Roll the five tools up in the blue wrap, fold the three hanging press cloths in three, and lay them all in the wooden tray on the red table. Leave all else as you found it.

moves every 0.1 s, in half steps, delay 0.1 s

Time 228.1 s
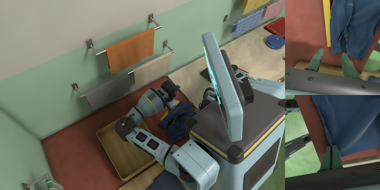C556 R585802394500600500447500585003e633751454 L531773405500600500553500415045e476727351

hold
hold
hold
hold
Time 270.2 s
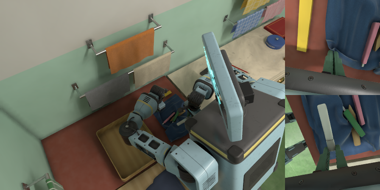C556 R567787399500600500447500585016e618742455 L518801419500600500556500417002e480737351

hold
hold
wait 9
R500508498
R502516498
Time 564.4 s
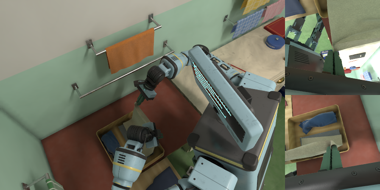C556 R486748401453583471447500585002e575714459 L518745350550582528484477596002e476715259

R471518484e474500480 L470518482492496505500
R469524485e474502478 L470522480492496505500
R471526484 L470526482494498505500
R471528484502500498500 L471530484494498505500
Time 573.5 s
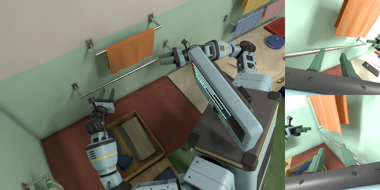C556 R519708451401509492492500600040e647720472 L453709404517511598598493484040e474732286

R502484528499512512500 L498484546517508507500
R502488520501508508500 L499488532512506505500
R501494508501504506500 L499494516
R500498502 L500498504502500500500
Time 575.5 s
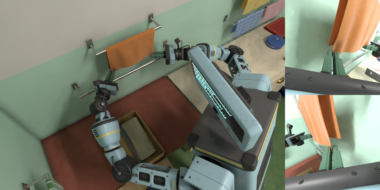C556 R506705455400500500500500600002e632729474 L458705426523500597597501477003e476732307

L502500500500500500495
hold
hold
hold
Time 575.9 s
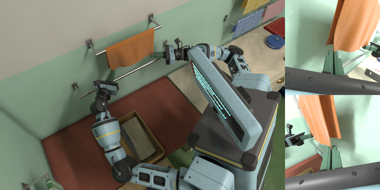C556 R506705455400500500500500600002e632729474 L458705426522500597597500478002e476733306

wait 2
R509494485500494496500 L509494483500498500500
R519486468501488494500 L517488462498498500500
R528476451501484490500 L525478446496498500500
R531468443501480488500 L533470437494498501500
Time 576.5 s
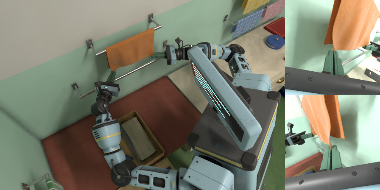C556 R508704452400502496496500600002e634725474 L460704422521501598598500479002e475732301

R529462445501480488500 L535464437e487464425
R526460450501480488500 L533460441496500502500e492462432
R522454454503482490500 L528454447
R519448460503486490500 L524450452498498500500
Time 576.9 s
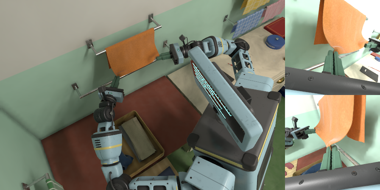C556 R515694439403512480480500598002e636714475 L468695407520504598598501480002e472724283

R513440467503488490500 L522440456
R512430471503488490500 L520430458498500500500
R510422471503488490500 L517422460
R508418473503490490500e456454500 L515418463
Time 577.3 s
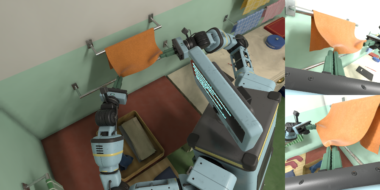C556 R518682432406519473472500596002e631709476 L472683398519505598598500481002e472717277

R506416473503492490500 L513416463
R504416474503492490500 L515414463
R504418474501494494500 L515416463
R504420476502496496500 L513420461498500498500
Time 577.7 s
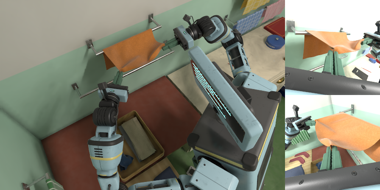C556 R520664426410527467466500594002e620698475 L475664390519506598598500481002e472707274

R504426474 L514426457
R504434472e472450482 L516432454498498500500
R501438470500500500500e476448480 L516438454496496498500
R501440470 L518440452494498497500
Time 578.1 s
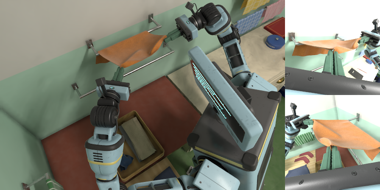C556 R520646420411530466464500593002e610684470 L478646379518508598598499482002e474696270

R499442470 L516442450492498495500
R497442468 L516442450489496493500
R497446466 L518446448487494493500
R495448466 L517448446485494491500
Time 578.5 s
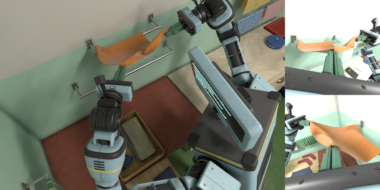C556 R520633413411530465464501593002e604675465 L482633369516514598599493485002e477687268

R495448466500500500500 L517448446483494489500
R493450464 L517452446483494489500
R491454465 L517454446483494489500
R491458465 L517458446483494489500
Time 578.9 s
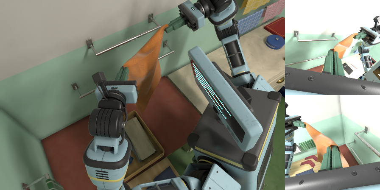C556 R519622405411530465464501593002e598665457 L486622356512525596598484492002e482675267

R491468471 L514468457485494491500e526456494
R494478480e496478480 L510478471489496493500
R497490492 L505488488
hold
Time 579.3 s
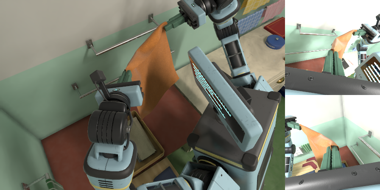C556 R517615399411530465464501593002e597660453 L488615348511534594597478497002e486668266

hold
L498500500
hold
hold
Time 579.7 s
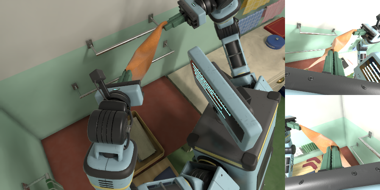C556 R517615399411530465464501593002e596660453 L488615348511534594597478497002e485669266

hold
hold
hold
hold
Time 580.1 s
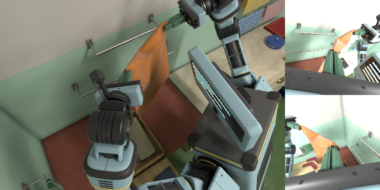C556 R517615399411530465464501593002e597660453 L488615348511534594597478497002e485669266

hold
hold
hold
hold
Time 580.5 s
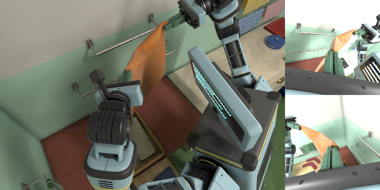C556 R517615399411530465464501593002e597660453 L488615348511534594597478497002e485669266

hold
hold
hold
hold
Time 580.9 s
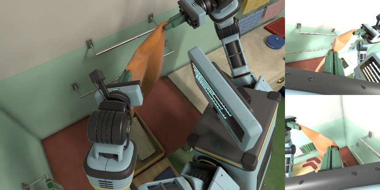C556 R517615399411530465464501593002e597660453 L488615348511534594597478497002e485669266

hold
hold
hold
hold
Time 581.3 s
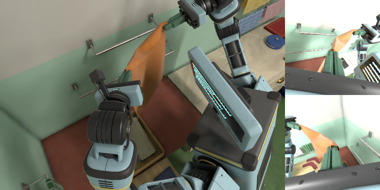C556 R517615399411530465464501593002e597660453 L488615348511534594597478497002e485669266

hold
hold
hold
hold
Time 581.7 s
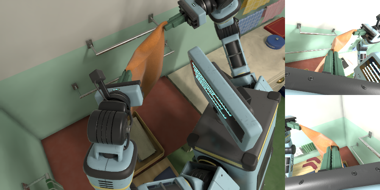C556 R517615399411530465464501593002e597660453 L488615348511534594597478497002e485669266

hold
hold
hold
hold
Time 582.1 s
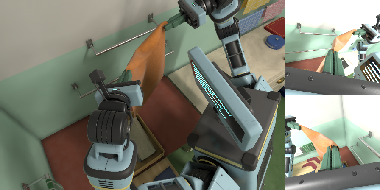C556 R517615399411530465464501593002e597660453 L488615348511534594597478497002e485669266

hold
hold
hold
hold
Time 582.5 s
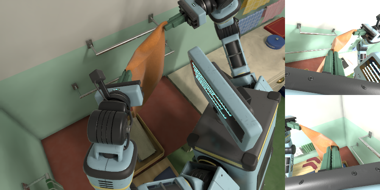C556 R517615399411530465464501593002e597660453 L488615348511534594597478497002e485669266

hold
hold
hold
hold
hold
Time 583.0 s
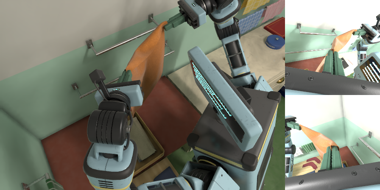C556 R517615399411530465464501593002e597660453 L488615348511534594597478497002e485669266

hold
hold
hold
hold
R488518499502498498500 L499520490493494493500
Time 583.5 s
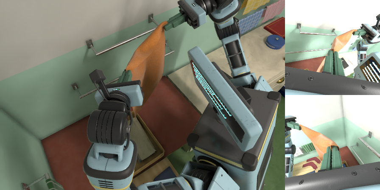C556 R517615399411530465464501593002e597660453 L488615348511534594597478497002e485669266

R474540496503498494500 L498542478487490487500
R457562492503496492500 L497562470482488481500
R449574486505496492500 L499576466478486478500
R447580487505496490500 L501580466476484476500
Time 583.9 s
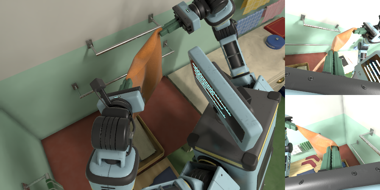C556 R512623398413534465462500593002e593664454 L488624344508540591595470505002e485672261

R449576486505496490500e474524502 L501578468476484474500
R448576484505496492500 L504576472476484476500
R450576484505496492500 L502576474476484476500
R452574484505496490500 L500574478476484476500
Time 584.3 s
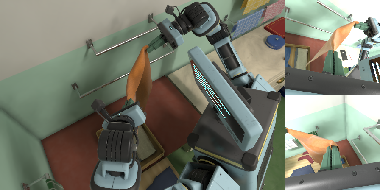C556 R499643395417542464459499591002e585671454 L488643336505557582585454526002e486680251

R452572484505496490500 L500572480476484478500
R455572486505496490500 L500570482478484478500
R457572486505496492500e473518490 L501570484478484478500e508518475
R459568488505496492500 L499568488480484478500
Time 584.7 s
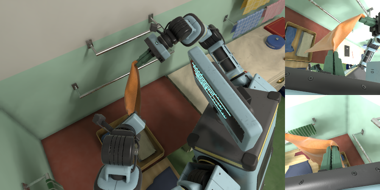C556 R489657392421550463457499590002e579676453 L488657332506567574573447543002e487684247

R461566487505498490500 L499564490480484480500
R461566489505498490500 L499562494480484480500
R461566489505496492500 L500562496480486480500
R463564491505496492500 L498560496480486480500
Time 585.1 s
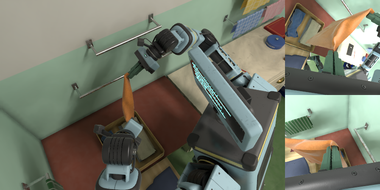C556 R480672389426557463455499589002e573680450 L488672330509577563558444559002e488688243

R465562491505496492500 L498560498480484480500
R465560491505496492500 L500558498480484480500
R465560489505498490500e472514476 L500558498480484480500
R467560489505498490500e476514478 L500556500482484479500
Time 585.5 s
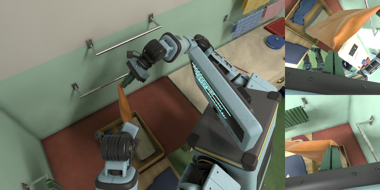C556 R471688387432564464452499588002e565686445 L488687329516584551539447575002e487692242

R467560489505496492500e476516478 L498554500480484480500
R469558491505496492500 L498552500480484480500
R471554490505498492500 L498552502480484480500
R471556488505498490500 L498550502480482480500e496504504
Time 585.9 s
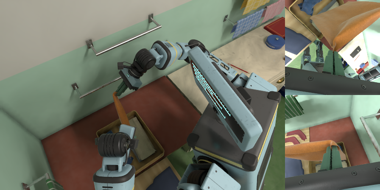C556 R465699385437569465450499586002e560689441 L488698329523588542523453585002e486694243

R473554488505496490500 L498550502480482480500
R475552488505496492500 L498548502480482480500
R475552490503498492500 L498546504480484480500
R481538494503498494500 L498534502485486483500
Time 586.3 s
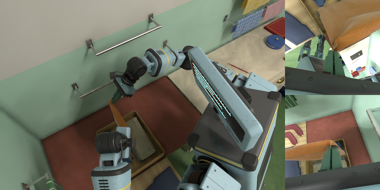C556 R458713382444576466447499585002e553694433 L487711330533589531502466594002e484696245

R488526495504498496500 L498522502489490489500
R496512496 L500510500
R500504500 L500502500
hold
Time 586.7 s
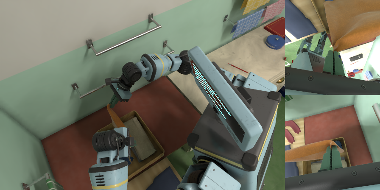C556 R455718381447578467447499585002e552696430 L487715330538589527494473596002e484697245

hold
hold
L500500500
hold
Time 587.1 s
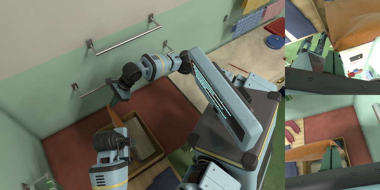C556 R455718381447578467447499585002e552696430 L487715330537589527494473596002e484697245

hold
hold
hold
hold
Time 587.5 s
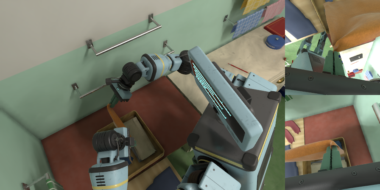C556 R455718381447578467447499585002e552696430 L487715330537589528495473596002e484697245

hold
hold
hold
hold
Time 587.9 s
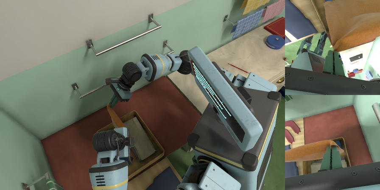C556 R455718381447578467447499585002e552696430 L487715330537589528495472596002e484697245

hold
hold
hold
hold
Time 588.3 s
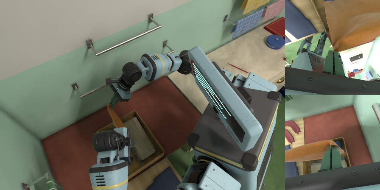C556 R455718381447578467447499585002e552696430 L487715330537589528495472596002e484697245

hold
hold
hold
hold
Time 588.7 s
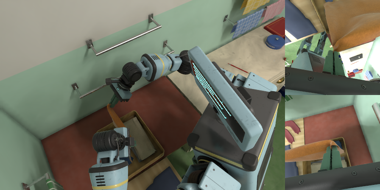C556 R455718381447578467447499585002e552696430 L487715330537589528495472596002e484697245

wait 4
R500502500 L502502502
R502504502500500498500 L504504504
R506508503 L508506505500498500500
R508512505 L510508505502498500500
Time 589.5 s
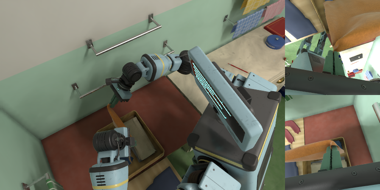C556 R456719381447578467447500585002e552696431 L488715331537589528494472596002e484697246

R513516507500500498500 L513512507502498500500
R515518507 L515516509502496498500
R517522509502500498500 L517522511502496498500
R519524512 L519524510502496498500
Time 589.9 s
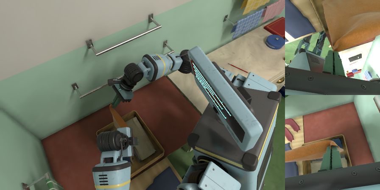C556 R459722383448579467447500585002e554698435 L491718332537588530492471595002e484699244

R521520512502498498500 L521520512502498496500
R525516516e514500525 L523516516500498496500
R528512518500500498500 L528512518500498496500
R530508520500500498500 L530508520499498494500
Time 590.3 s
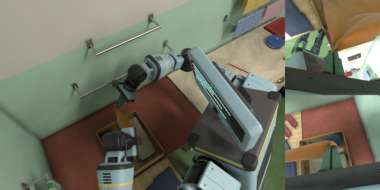C556 R464727386449580468447500585002e558699441 L496723335539587531490471595002e483699245

R532506519 L532506519497500492500
R532506521500500498500 L532506521497500492500e491492515
R532510521 L532510521499498494500
R534514521502500498500 L532512521499498494500
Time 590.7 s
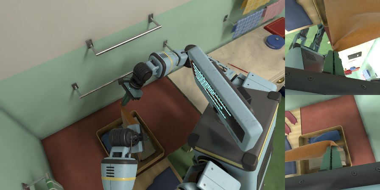C556 R471728390450581468447501585002e563701448 L503724340543585530488472595002e482698248

R534520519 L534520521497500494500
R532524521502498498500 L532526521497500494500
R532532523 L532532521497498494500
R534536521502500498500 L532536521499498494500
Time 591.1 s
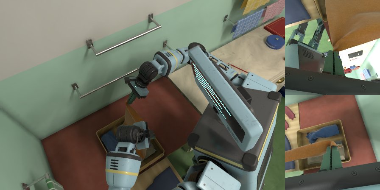C556 R478733395451581469447500585002e569704454 L510729344546584529486475596002e479700253

R534540521502500496500e528512526 L534540521499498494500
R532542521 L532542521497498494500
R526536518 L524536518
R517526513 L517526513500500496500
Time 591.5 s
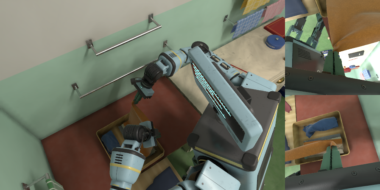C556 R485741399452583470447500585002e574706458 L517737349549582529484476596002e478702256

R508512505500500498500 L508512505500500498500
L502504500
R500500500
L500500500
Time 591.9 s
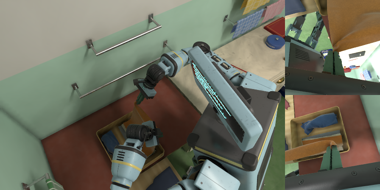C556 R487744401453583470447501585002e576708460 L519741350550582528484477596002e477703258

hold
hold
hold
hold
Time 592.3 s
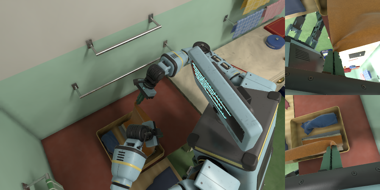C556 R487744401453583470447501585002e576708460 L519741350550582528484477596002e477703258

hold
hold
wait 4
R496502496 L496504498498498500500
R489506493502500500500 L490508495496498502500
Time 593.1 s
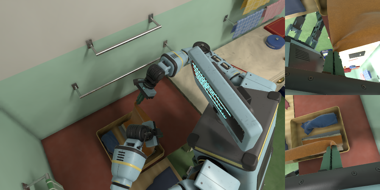C556 R487744401453583470447501585002e575708460 L519741350550582528484477596002e477703258

R483514491 L483512491496498504500
R479518490 L481518488494498505500
R479522490502500500500 L479522488494496505500
R479524490 L477524488494496505500e505496492
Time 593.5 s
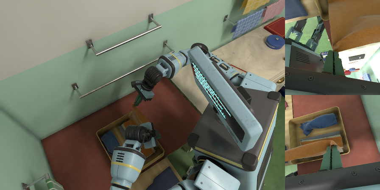C556 R483748399453583471447500585002e571710457 L515744348548584526483480596002e477704257

R479526488502500498500 L477528488495496506500e503500494
R477528488 L477530488495496506500e503506492
R477534490502500498500 L477534488494498505500
R475528490502500500500 L475532488495498506500
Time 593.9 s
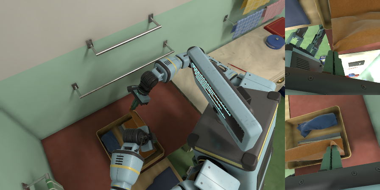C556 R478754396454584472447500585002e567712452 L510750346543587524481482597002e478705255

R477542488502500496500 L477542488495496506500
R475540488 L475542488497496506500
R473546488502500498500 L475548486495496506500
R473552488504500496500 L475552488495496506500
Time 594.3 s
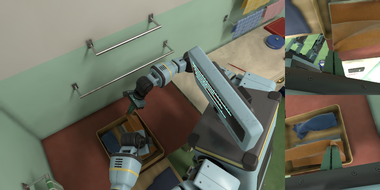C556 R473761394456586473447500585002e563716448 L505758343539589523480485597002e479707253

R473554486504500496500e473516466 L473556488497496506500
R475554488 L473556488497498506500
R479544492502500498500 L479546490497498506500e500506500
R486530495502500498500 L485532493
